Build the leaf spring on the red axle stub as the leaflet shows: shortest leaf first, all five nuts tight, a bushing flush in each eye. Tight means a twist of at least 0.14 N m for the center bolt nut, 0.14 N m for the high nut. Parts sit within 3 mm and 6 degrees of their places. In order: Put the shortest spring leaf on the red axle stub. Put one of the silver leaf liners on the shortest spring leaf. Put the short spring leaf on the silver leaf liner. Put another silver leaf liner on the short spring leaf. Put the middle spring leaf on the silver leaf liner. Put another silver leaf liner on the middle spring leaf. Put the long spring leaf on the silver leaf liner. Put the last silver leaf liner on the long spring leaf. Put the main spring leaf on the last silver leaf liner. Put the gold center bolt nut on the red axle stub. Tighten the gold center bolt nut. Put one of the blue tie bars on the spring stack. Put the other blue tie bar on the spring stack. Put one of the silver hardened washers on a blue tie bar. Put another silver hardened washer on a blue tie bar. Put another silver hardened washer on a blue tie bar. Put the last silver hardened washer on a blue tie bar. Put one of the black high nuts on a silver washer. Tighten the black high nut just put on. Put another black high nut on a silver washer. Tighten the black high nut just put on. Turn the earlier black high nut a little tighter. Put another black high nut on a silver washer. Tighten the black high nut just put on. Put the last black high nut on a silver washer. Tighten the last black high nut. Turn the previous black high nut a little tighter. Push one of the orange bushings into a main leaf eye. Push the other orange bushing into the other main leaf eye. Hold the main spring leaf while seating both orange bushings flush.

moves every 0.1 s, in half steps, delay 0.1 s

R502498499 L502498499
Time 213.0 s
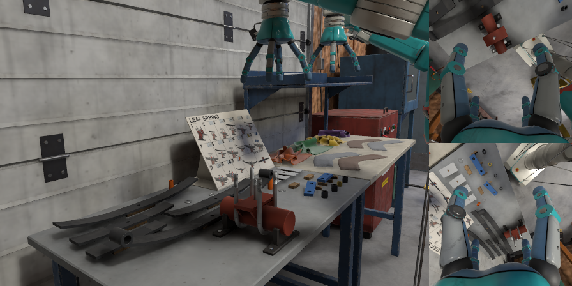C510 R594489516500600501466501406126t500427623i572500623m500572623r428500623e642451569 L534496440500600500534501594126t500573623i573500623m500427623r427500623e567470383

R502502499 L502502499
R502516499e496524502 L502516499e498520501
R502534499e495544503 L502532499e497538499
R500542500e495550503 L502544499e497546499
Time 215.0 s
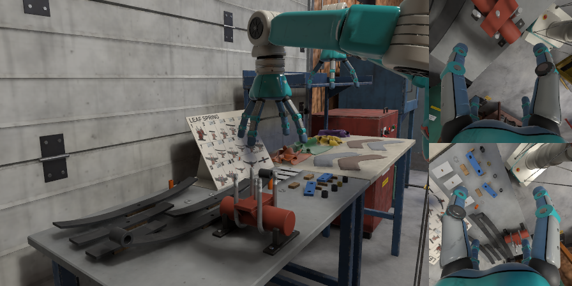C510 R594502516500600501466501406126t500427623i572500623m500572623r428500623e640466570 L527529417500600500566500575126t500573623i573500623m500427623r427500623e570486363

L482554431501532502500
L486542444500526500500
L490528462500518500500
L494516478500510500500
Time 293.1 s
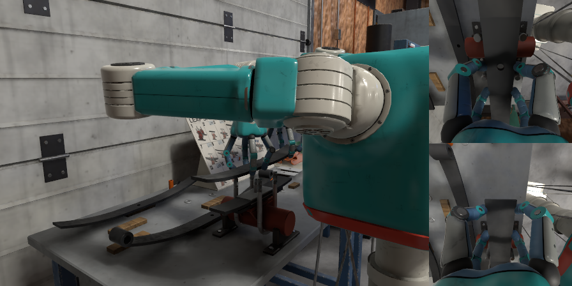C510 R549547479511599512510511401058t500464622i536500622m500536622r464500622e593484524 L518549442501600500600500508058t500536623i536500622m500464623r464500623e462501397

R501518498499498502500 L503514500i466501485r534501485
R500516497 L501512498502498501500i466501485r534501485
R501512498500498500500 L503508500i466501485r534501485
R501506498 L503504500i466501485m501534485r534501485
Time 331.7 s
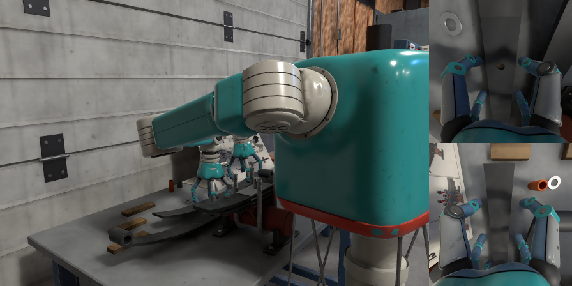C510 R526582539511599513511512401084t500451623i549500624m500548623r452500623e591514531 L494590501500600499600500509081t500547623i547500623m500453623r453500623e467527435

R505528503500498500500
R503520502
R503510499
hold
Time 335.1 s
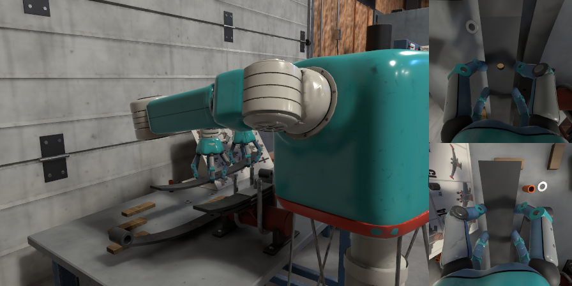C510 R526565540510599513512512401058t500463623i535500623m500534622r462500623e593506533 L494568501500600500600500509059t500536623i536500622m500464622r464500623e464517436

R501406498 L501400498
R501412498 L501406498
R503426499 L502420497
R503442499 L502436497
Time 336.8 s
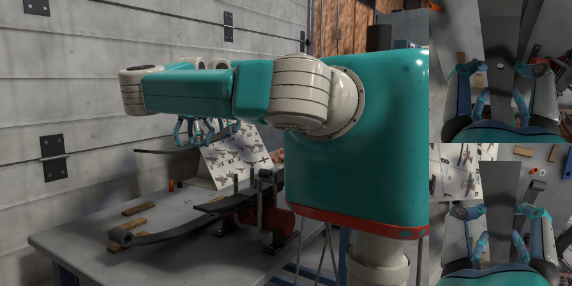C510 R505538528508599514530511405058t500463623i535500623m500534622r462500623e575491533 L481542484500600500596500528058t500536622i536500622m500464622r464500623e464501418

L501490499 B500512532
Ri470501488m501470488r532501488 B500513517
Ri470501488m501470488r532501488 L507488499 B493515512
R506494500i470501488m501470488r532501488 L506488500 B479515520
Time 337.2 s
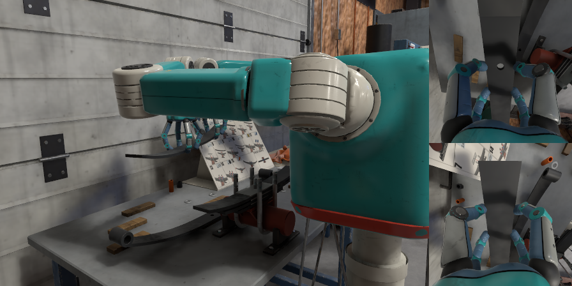C510 R499539524508599515536511408058t500463623i535500623m500534622r462500623e566490532 L477542478501600500594499534058t500536622i536500622m500464622r464500623e465501408

R511492497i470501488m501470488r532501488 L510486496 B468512550
R507488484i470501488m501470488r532501488 B465511562
Ri470501488m501470488r532501488 B470513556
R497502506i470501488m502470488r532501488 B483514545
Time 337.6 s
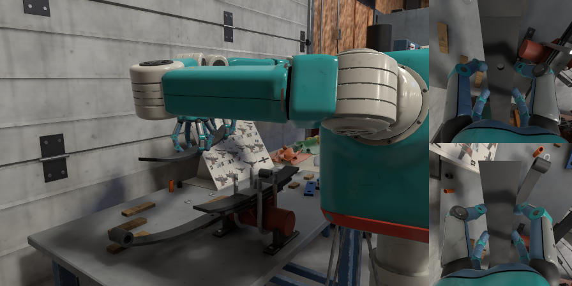C510 R503537509506599516543512410058t500463623i535500623m500534622r462500623e569490525 L485541462500600500591500541058t500536622i536500622m500464622r464500623e475501395

Ri470501488m502470488r532501488
Ri470501488m502470488r532501488
R504494499i470501488m502470488r532501488
R514490505i470501488m502470488r532501488 L512486503
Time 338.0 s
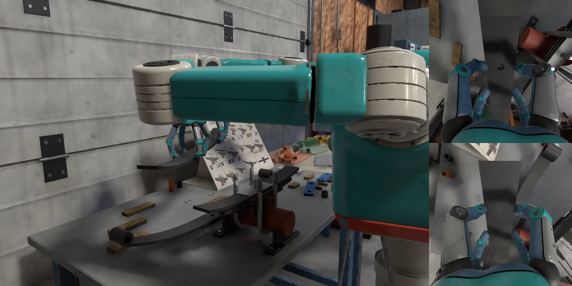C510 R497539502505599516549511413058t500463623i535500623m500534622r462500623e563491520 L483542455501600500588499547058t500536622i536500622m500464622r464500623e480501384

Ri470501488m502470488r532501488
R499498498i470501488m502470488r532501488
Ri470501488m502470488r532501488 L500492497
Ri470501488m502470488r532501488 Li466501485r534501485
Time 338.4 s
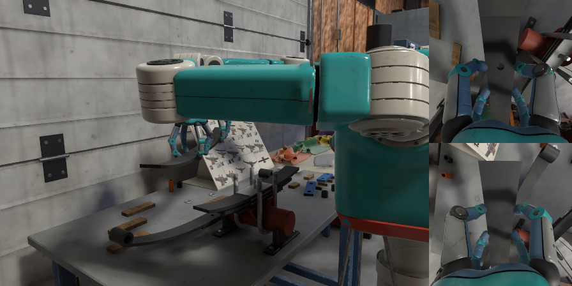C510 R498539503505599516549511413058t500463623i535500623m500534622r462500623e564490520 L483542455501600500588500547058t500536622i536500622m500464622r464500623e481501384

Ri470501488m502470488r532501488 Li466501485r534501485
R503494498i470501488m502470488r532501488 Li466501485r534501485 B500500500
R519498492500504500500i470501488m502470488r532501488 L514494495500504500500i466501485r534501485
R547500482500508500500i470502488m502470488r532502488 L530496487500510500500i466501485r534501485
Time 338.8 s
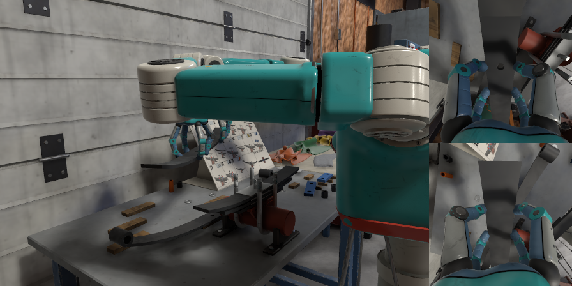C510 R499539502505599516549511413058t500463623i535500623m500534622r462500623e564490520 L484542454500600500588500547058t500536622i536500622m500464622r464500623e481501383

R575502473500516500500i470502488m502470488r532502488 L551498484500516500500i466501485r534501485
R599508462500522500500i470502488m502470488r532502488 L566504477500522500500i466501485r534501485
R617510452500524500500i470502488m502470488r532502488 L579506472500526500500i466501485r534501485
R627510445499526498500i470502488m502470488r532502488 L585506470500528500500i466501485r534501485
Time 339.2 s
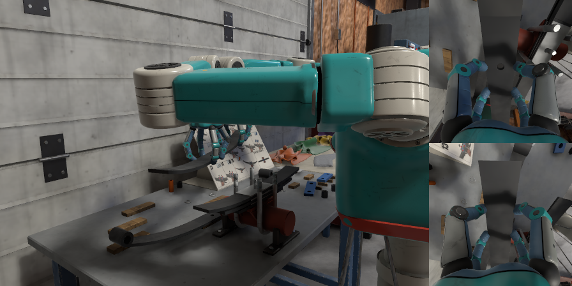C510 R517541496507599515537512408058t500463623i535500623m500534622r462500623e571490528 L496544450501600500594500534058t500536622i536500622m500464622r464500623e480503381

R621508444499526498500i470502488m502470488r532502488 L581504471500526500500i466501485r534501485
R607508448499524498500i470502488m502470488r532502488 L573504474500524500500i466502485r534502485
R587506456499520498500i470502488m503470488r532502488 L560502479500520500500i466502485r534502485
R570504463499516498500i470502488m503470488r532502488 L549500482499516498500i466502485r534502485
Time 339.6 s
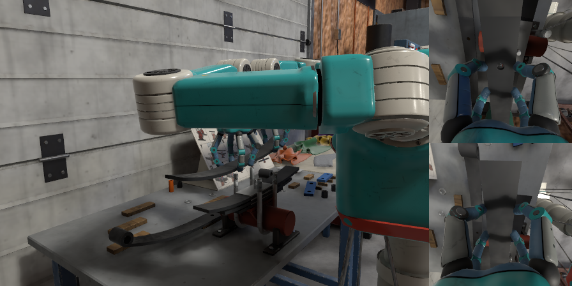C510 R541544485510599514518512402058t500463623i535500623m500534622r462500623e579491536 L512547444500600500599500516058t500536622i536500622m500464622r464500623e480505381

R548502473499510498500i470502488m503470488r532502488 L535498486499510498500i466502485r534502485
R528500481499506498500i470502488m503470488r532502488 L521496491500506500500i466502485r534502485
R514498489i470502488m503470488r532502488 L509492495i466502485r534502485
Ri470502488m503470488r532502488 Li466502485r534502485
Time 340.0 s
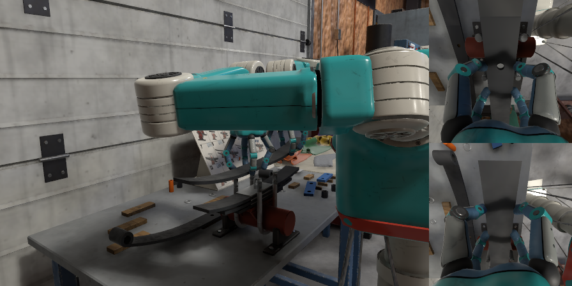C510 R551545480511598513511512401058t500463623i535500623m500534622r462500623e580491537 L518549442501600500600499509058t500536622i536500622m500464622r464500623e480506382

Ri470502488m503470488r532502488 Li467502485r534502485
Ri470502488m503470488r532502488 Li467502485r534502485
Ri470502488m503470488r532502488 Li467502485r534502485
Ri470502488m503470488r532502488 Li467502485r534502485
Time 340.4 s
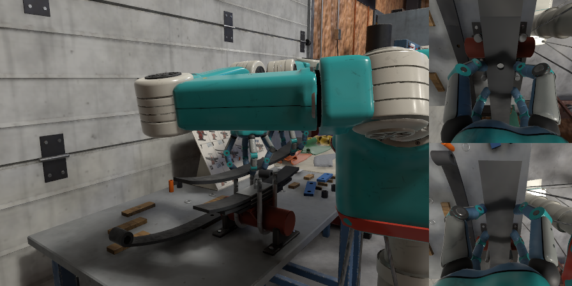C510 R551545480512599513511511401058t500463623i535500623m500534622r462500623e580491537 L518549442501600500600499509058t500536622i536500622m500464622r464500623e480506382

Ri470502488m503470488r532502488 Li467502485r534502485
Ri470502488m503470488r532502488 Li467502485r534502485
Ri470502488m503470488r532502488 Li467502485r534502485
Ri470502488m503470488r532502488 Li467502485r534502485
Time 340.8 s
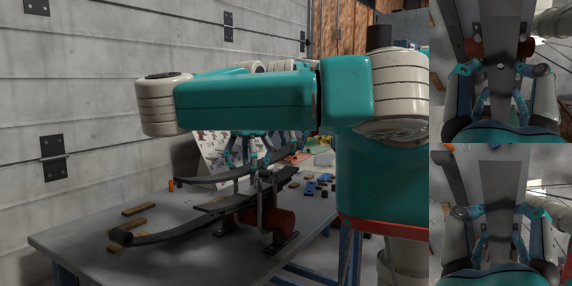C510 R551545480512599513511511401058t500463623i535500623m500534622r462500623e580491537 L518549442501600500600499509058t500536622i536500622m500464622r464500623e480506382

Ri470502488m503470488r532502488 L504492499i467502485r534502485
R500502497500498503500i470502488m503470488r532502487 L504498499i467502485r534502485
R500512497i470502488m503470488r532502488 L502508499i467502485r534502485
R500518497i470502488m503470488r532502487 L503514500500498503500i467502485r534502485
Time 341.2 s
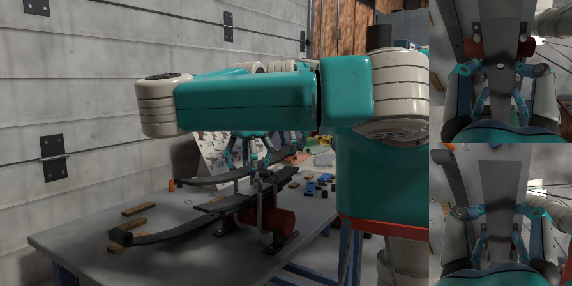C510 R551546480511599513511512401058t500463623i535500623m500534622r462500623e580491537 L518550442501600500600499509058t500536622i536500622m500464622r464500623e480507382

R500520497i470502488m503470488r532502487 L503514500i467502485r534502485
R502516499500498503500i470502488m503470488r532502487 L504508499i467502486r534502485
R502510499i470502488m503470488r532502488 L504504499i467502486r534502485
Ri470502488m503470488r531502488 L503498500i467502486r534502485
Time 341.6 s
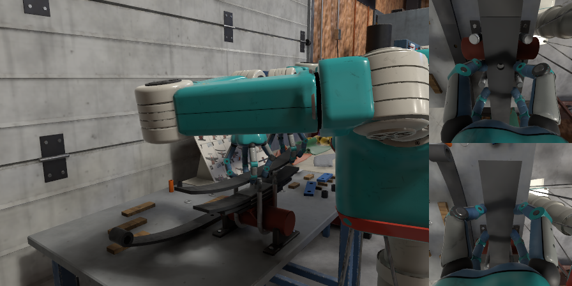C510 R550551481510599513512512401058t500463623i535500623m500534622r462500623e580494537 L518554442500600499600500509058t500536622i536500622m500464622r464500623e480509382

Ri470502488m503470488r531502488 L503494500i467502486r534502485
Ri470502488m503470488r531502488 Li467502486r534502485
R502496496i470502488m503470488r531502488 Li467502486r534502485
Ri470502488m503470488r531502488 Li467502486r534502485
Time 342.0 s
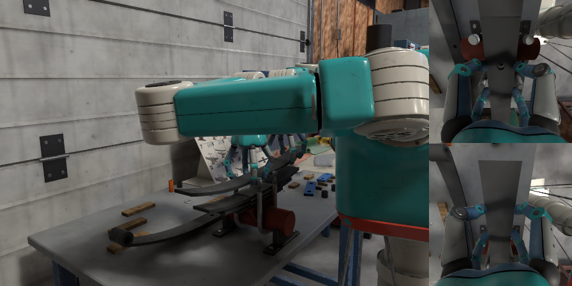C510 R550551481510599513512512401058t500463623i535500623m500534622r462500623e580494537 L518555442500600499600500509058t500536622i536500622m500464622r464500623e480509382

R502498499i470502488m504470488r531502488 L503494500i467502486r534502485
R502500499i470502488m504470488r531502488 L503496500i467502486r534502485
R502502496i470502489m504470488r531502488 L504498499i467502486r534502485
R502502496i470502489m504470488r531502488 L504498499i467502486r534502485
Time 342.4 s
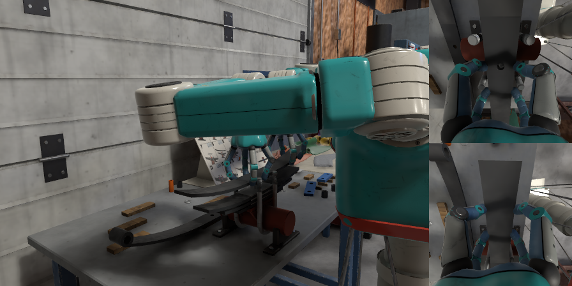C510 R550552481510599513512512401058t500463623i535500623m500534622r462500623e580495537 L518555442500600499600500509058t500536622i536500622m500464622r464500623e480510382

R503502498i470502488m504470488r531502488 L503498500i467502486r534502485
R502502499i470502488m504470488r531502488 L503498500i467502486r534502485
R500502497i470502488m504470488r531502488 L503498500i467502486r534502485
R502504496i470502488m504470488r531502488 L503498500i467502486r534502485
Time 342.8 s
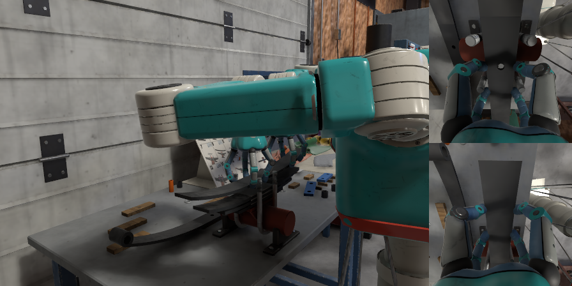C510 R550554481510599513512512401058t500463623i535500623m500534622r462500623e580496537 L518557442500600499600500509058t500536622i536500622m500464622r464500623e480511382

Ri470502488m504470488r531502488 L503496500501500502500i467502486r534502485
Ri470503488m504470488r531502488 Li467502486r534502485
Ri470503488m504470488r531502488 Li467502486r534502485
Ri470503488m504470488r531503488 Li467502486r534502485
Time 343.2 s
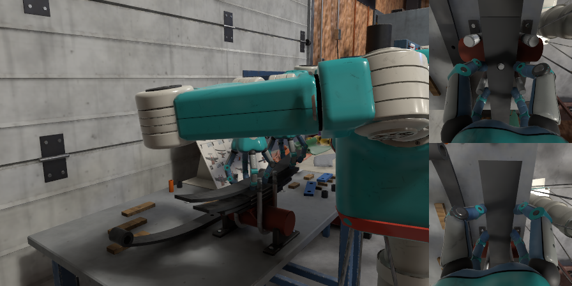C510 R550554481510599513511512401058t500463623i535500623m500534622r462500623e580496537 L518558442499600500600501509058t500536622i536500622m500464622r464500623e480511382

Ri470503488m504470488r531503488 Li467502486r534502485
R500504497i470503488m504470488r531503488 L503500500i467502486r534502485
R500514497i470503488m504470488r531503488 L503510500i467502486r534502485
R502516499i470503488m504470488r531503488 L503512500i467503486r534503485
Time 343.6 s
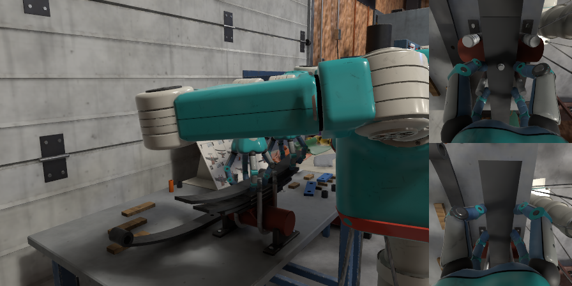C510 R550556481510599513511512401058t500463623i535500623m500534622r462500623e580497537 L518559442499600500600501509058t500536622i536500622m500464622r464500623e480511382

R502510499i470503488m504470488r531503488 L503506500i467503486r534503485
R502504496i470503488m504470488r531503488 L503498500i467503486r534503485
Ri470503488m504470488r531503488 L503494500i467503486r534503485
Ri470503488m504470488r531503488 Li467503486r534503485
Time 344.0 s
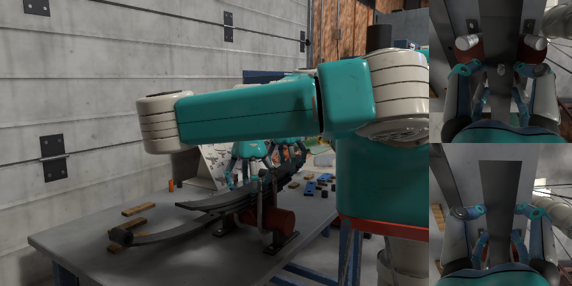C510 R550558480510599513512512401058t500463623i535500623m500534622r462500623e580499537 L518561442499600500600501509058t500536622i536500622m500464622r464500623e480513381

Ri470503488m504470488r531503488 Li467503486r534503485
R502496499t500518494i474502490m502474490r527502490 L503496500500498500500t500479493i471502489m500529488r530502488
Rt500508498i489501497m502489497r512501497 Lt500491498i487501497m500513497r513501497
Rt500499500i501500500m500501500r499500500 Lt500501500i501500500m500499500r499500500
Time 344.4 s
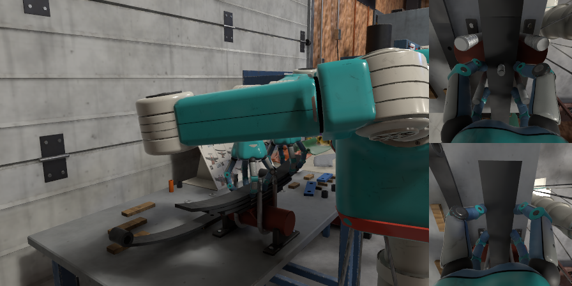C510 R550559481510599513512512401058t500462623i535500623m500534623r462500623e580499537 L518562442499600500600501510059t500536623i536500623m500464623r464500623e480514381

Rt500498500i502500500m500502500r499500500 Lt500502500i502500500m500498500r498500500
Rt500497500i502500500m500502500r498500500 Lt500502500i502500500m500498500r498500500
Rt500497500i503500500m500503500r497500500 Lt500503500i503500500m500497500r497500500
Rt500491500i511500500m500512500r492500500 Lt500506500i506500500m500494500r494500500
Ri512500500m500513500r491500500 Lt500506500i507500500m500493500r494500500
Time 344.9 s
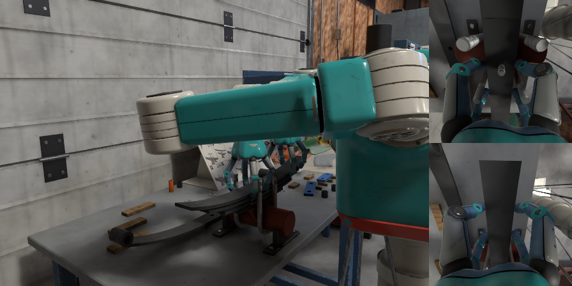C510 R550559480510599513512512401065t500459623i538500623m500537623r458500623e580499537 L518561442499600500600501510067t500540623i539500623m500460623r460500623e480513381

Rt500496500i508500500m500508500r494500500 Lt500504500i505500500m500496500r496500500
Ri502500500r499500500 Lt500501500i502500500
hold
R502476499 L502476499
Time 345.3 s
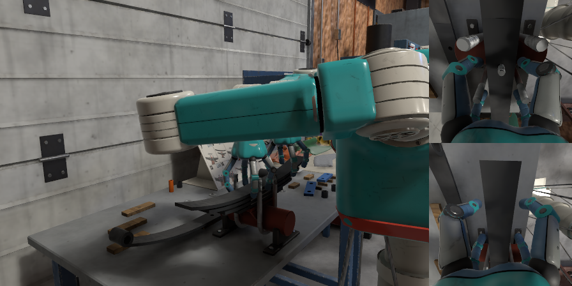C510 R550558480509599513512512401083t500452623i548500623m500548623r451500623e580499537 L518561442499600500599501510077t500545623i545500623m500455623r455500623e480513382

R502452503500498500500r501500500 L500450497
R513446536497486500500 L484430477
R527454578496472498500 L465420449e480448442
R537466606493462498500 L447432425e476436404
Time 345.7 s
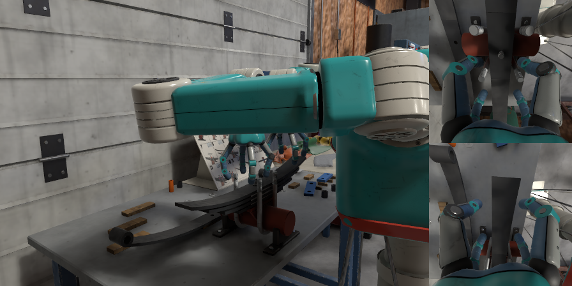C510 R553549489509599512523510403082t500452623i548500623m500548623r452500623e589493543 L514548437499600500599501510077t500545623i545500623m500455623r455500623e478505376

R538478615493458498500 L435452409
R538494617494456499500 L427462402
R537510616494456499500 L424466399500502500500
R535526614494456499500 L426468401
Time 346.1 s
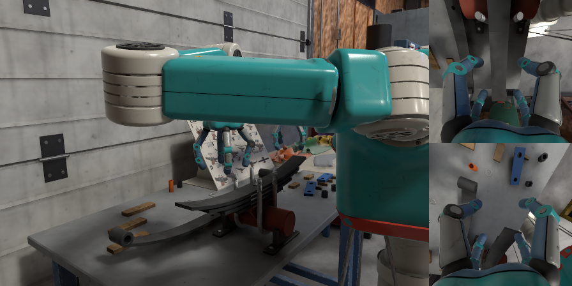C510 R560547512507599509549504413082t500452623i548500623m500548623r452500623e611492550 L501540418499600500600501510077t500545623i545500623m500455623r455500623e476498355

R537536613494456499500e596502504 L424468399499500498500
R536540611496456501500e583494496 L427468400
R536540611496454501500e571496493 L427468400500500500500
R537540610496454501500 L433470410
